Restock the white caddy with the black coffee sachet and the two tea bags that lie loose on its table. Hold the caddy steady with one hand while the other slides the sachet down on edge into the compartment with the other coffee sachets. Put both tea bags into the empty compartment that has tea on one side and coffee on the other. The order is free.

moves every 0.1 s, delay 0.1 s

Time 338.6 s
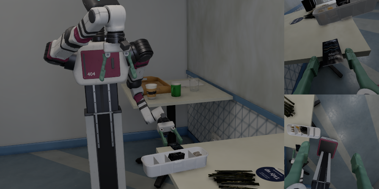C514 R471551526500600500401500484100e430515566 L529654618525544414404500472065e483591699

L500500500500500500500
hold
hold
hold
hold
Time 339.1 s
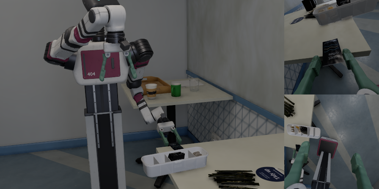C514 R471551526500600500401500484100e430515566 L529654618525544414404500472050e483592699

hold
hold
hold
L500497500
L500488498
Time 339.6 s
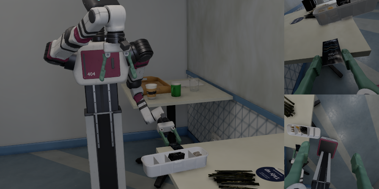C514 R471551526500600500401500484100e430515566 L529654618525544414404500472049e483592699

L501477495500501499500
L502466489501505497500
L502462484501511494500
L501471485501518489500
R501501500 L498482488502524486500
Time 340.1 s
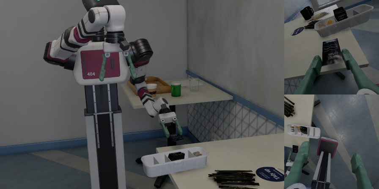C514 R471551526500600500401500484100e430515566 L530638612518544412402507483049e488587704

R503508497501502497500 L497488490503526485500
R506516494503504493500 L496490492503526484500
R507524492504506489500 L496492492503527484500
R508530492505508486500 L496493492503527485500
R509533493507509486500 L497493493503526485500
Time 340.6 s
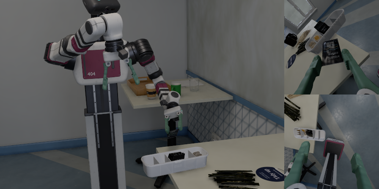C514 R474559524513599504401513492100e427522562 L528632608487549414412535533049e514581706

R509533495508510487500 L497493493502526485500
R508532499508511487500 L497493493502526485500
R507531502508511488500 L497493494502526485500
R507531504509511489500 L497493493501526484500
R506532506511511490500 L497493492500526484500
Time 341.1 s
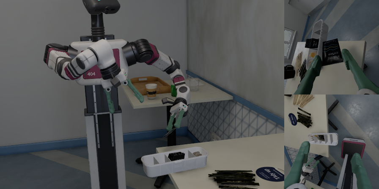C514 R478577523538592513408536515100e421544558 L527629604462560429453553570049e539572698

R506532509511512491500 L497493491500526484500
R506530511511512492500 L497493491500526484500
R506530513512512493500 L498492490499526484500
R506530514513512494500 L498492489497525484500
R506529514513511495500 L498492487496525483500
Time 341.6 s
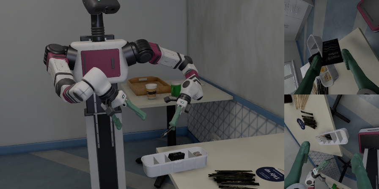C514 R482594529555581521421542544100e417565562 L525625598453573450510561579049e554564683

R507528515513511496500 L498492486496525483500
R507528516513512497500 L498492484495524482500
R507527516514512497500 L498492483494523481500
R507527515514512498500 L498492482494522481500
R507527514513512499500 L498492480494521480500
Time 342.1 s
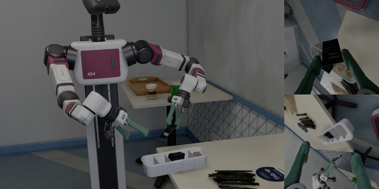C514 R486610537566570527437532570100e415580569 L524620590460584463563554555049e561565668

R507527513513512498500 L498492478493520478500
R505527511513512498500 L498492476492519477500
R504526510513512499500 L498494471493515476500
R504526509512512500500 L497496466494510476500
R502524507510512500500 L497499463498503479500
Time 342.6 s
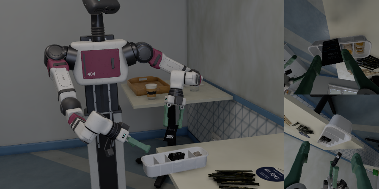C514 R489625544574561527456513589100e415589577 L523617576486591461595524522049e559578651

R501521505509511500500 L498502465502497482500
R500516503507508499500 L497505473505494488500
R500512502505506500500 L497506483506493494500
R500506502 L499504492504496498500
R500502502501501500500
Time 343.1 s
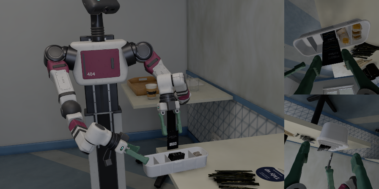C514 R490635545578558523471500596100e414594582 L522619561509594467596500528049e541596627

hold
hold
R505506502
R510513504
R514514506499501500500
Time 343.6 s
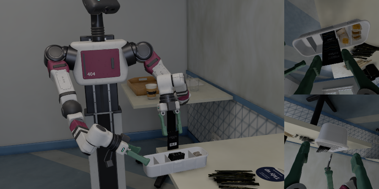C514 R491637547579557523472500596100e415594582 L522619561510594467596500528049e540596626

R516511507
R516506506
R512502503
R506501501
hold
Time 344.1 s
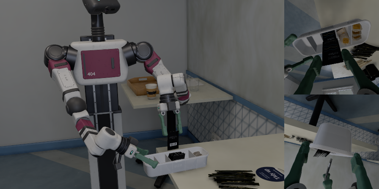C514 R499641549579557523472500596100e420590581 L522619561509594467596500528049e540596626

R500500500
hold
R500500500500500500489
hold
hold
hold
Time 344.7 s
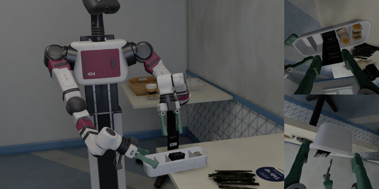C514 R499641549579557522473500596099e421590581 L522619561509594467596500528049e540596626

hold
hold
R500500501500500500493
R500500501500500500504
hold
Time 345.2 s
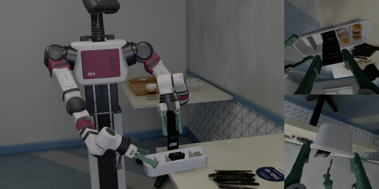C514 R499641549579557522473500596095e421590581 L522619561509594467596500528049e540596626

hold
hold
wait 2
L500506503500500501500
L499512505500501502500
L499516505
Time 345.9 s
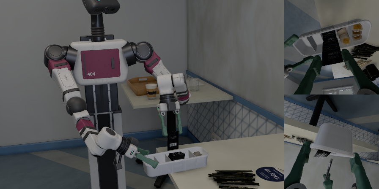C514 R499641549579557522473500596095e421590581 L522620561509594467596501528049e540597627

L499518504
L499519504
L499518504
L499518503
L498518503
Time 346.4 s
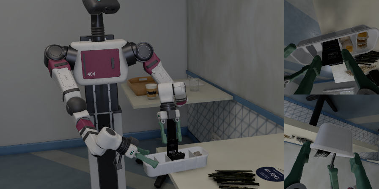C514 R499641549579557522473500596095e421590581 L522630563507594467596502527049e536601634

L499516503
L499512503
L500507502
L500502500
hold
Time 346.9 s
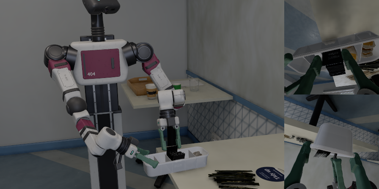C514 R499641549579557522473500596095e421590581 L521637565507594467596502527049e532604638

hold
hold
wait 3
L500499499
hold
hold
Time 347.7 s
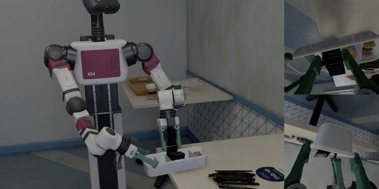C514 R499641549579557522473500596095e421590581 L521637565507594467596502527049e532604638

hold
L500500500500500500514
hold
hold
hold
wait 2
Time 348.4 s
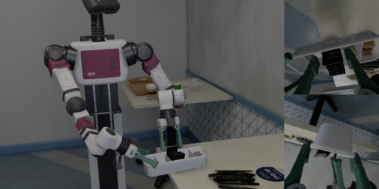C514 R499641549579557522473500596095e421590581 L521637564507594467596502527063e532604638

L499496501
L499489502
L499481503
L499475504
L499474504
